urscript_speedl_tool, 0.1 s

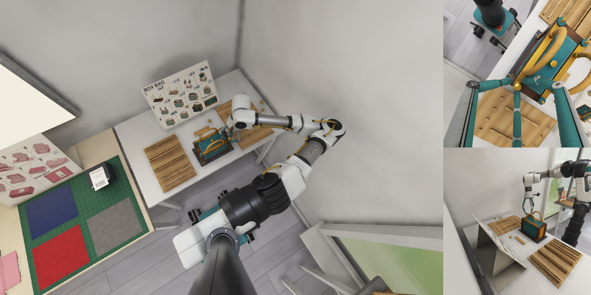R 39 971 427, -14 99 -9, -58 -1 82, 26, tips 0 -20 200, 17 10 199, -17 10 200. Base. Camera 1117, 0 93 36, 100 0 0

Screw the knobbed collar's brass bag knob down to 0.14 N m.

speedl(in_tool([0.003, 0.000, 0.009, 0.01, -0.43, 0.00]), a=5)
rq_move(218)
set_thumb([0.000, 0.000, 0.000])
set_index([0.000, 0.000, 0.000])
set_middle([0.000, 0.000, 0.000])
set_base([0.000, 0.000, 0.00])
